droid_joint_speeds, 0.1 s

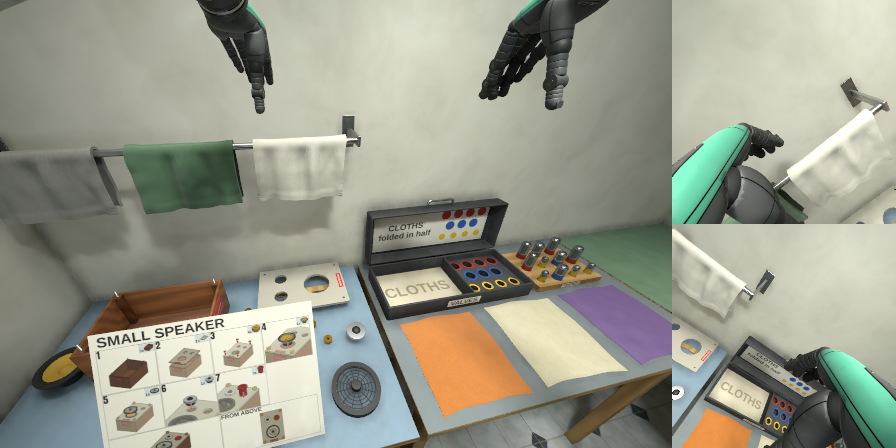R joints 148 64 -105 95 -81 92 -150, 432 -320 662, 0 0 -100, 100 0 0, 96, tips 15 -12 123, 21 106 124, 4 106 125, -13 107 122, -28 104 102. L joints 119 21 -83 71 70 -76 49, 602 35 657, 29 -4 -96, -95 6 -29, 96, tips 15 12 123, 21 -106 124, 4 -106 125, -13 -107 122, -28 -104 102. Torso joints 392. Base. Head -9 32. Camera 90 -14 693, 84 -13 -53, -16 -99 0

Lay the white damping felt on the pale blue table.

[0.00, 0.01, 0.00, 0.02, 0.00, 0.00, 0.01, 0.00, 0.000, 0.000, 0.000, 0.000, 0.000, 0.000, 0.000, 0.000, 0.000, 0.000, 0.000, 0.000, 0.000, 0.000, 0.000, -0.71, -0.23, 0.70, -0.39, -1.02, 0.16, -0.09, 0.00, 0.000, 0.000, 0.000, 0.000, 0.000, 0.000, 0.000, 0.000, 0.000, 0.000, 0.000, 0.000, 0.000, 0.000, 0.000, 0.004, 0.000, 0.000, 0.00, 0.00, 0.00]
